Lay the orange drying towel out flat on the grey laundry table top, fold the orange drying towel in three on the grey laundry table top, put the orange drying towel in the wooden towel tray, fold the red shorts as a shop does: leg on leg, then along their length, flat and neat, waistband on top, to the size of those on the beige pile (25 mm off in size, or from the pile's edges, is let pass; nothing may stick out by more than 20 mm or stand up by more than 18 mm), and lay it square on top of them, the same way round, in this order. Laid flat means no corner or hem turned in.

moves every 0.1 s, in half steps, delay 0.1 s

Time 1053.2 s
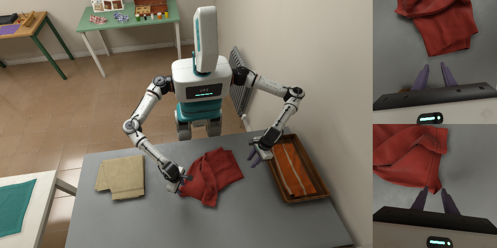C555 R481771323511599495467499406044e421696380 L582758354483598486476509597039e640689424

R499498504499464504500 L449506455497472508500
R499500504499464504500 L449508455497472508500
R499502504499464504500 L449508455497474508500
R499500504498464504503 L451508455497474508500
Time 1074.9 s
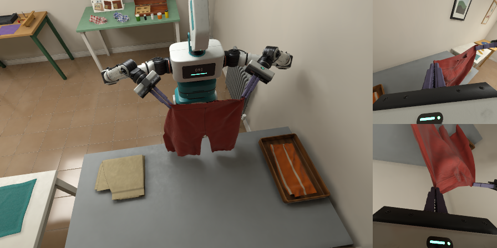C555 R475662394572544446569464563003e378676467 L560662405445536424417470546003e642681497

B446500500
B453500500
B463500500
B474500500
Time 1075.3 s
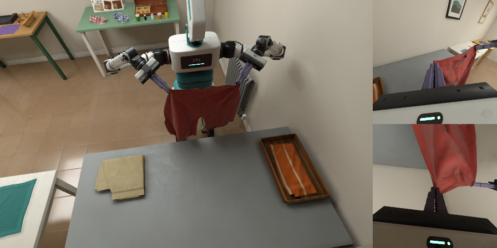C555 R472662415572544446569464563003e375676488 L557662426445536424416470546003e640681518

B485500500
hold
hold
hold
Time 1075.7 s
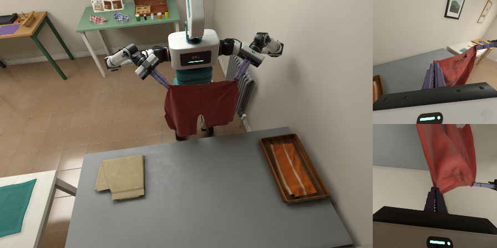C555 R472662418572544446569464562003e375676492 L557662430445536424416470546003e639681522

hold
hold
hold
hold
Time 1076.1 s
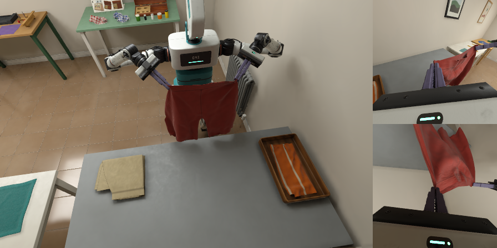C555 R472662418572544446569464562003e375676491 L557662429445536424417470546003e639681521

R500500500 L500500500
hold
hold
hold
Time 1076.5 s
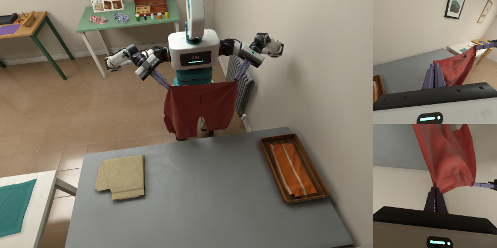C555 R472662418572544446569464562003e375676492 L557662429445536424416470546003e639681521

hold
R495518528504500501500 L498520528506500501500
R491538553510500501500 L495540554512500502500
R490544565512500500500 L494544566514500502500
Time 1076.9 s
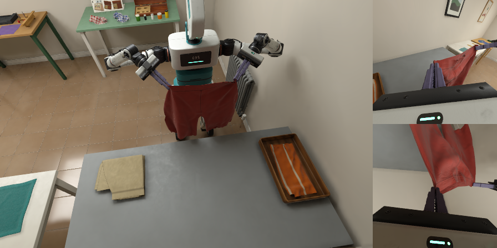C555 R472665422572546447569462562003e374677493 L557665433445538425417468545003e640681523

R490546559512500500500 L494550560514500502500
R493566535510500501500 L495568536510500501500
R497582512 L498582512508502501500
R498590500506500501500 L502590502506502501500
